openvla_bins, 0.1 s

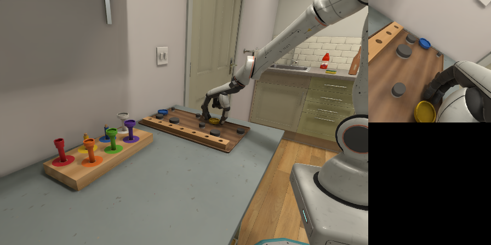R 146 -20 982, -6 91 41, -73 -32 61, 58, tips 21 27 176, 34 106 178, 9 106 178, -14 57 94, -30 56 84. Base. Camera 1248, 3 -92 -39

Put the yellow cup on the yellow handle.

128 128 128 128 128 128 108 128 128 128 128 128 128 128 128 128 128 128 128 128 128 128 128 128 128
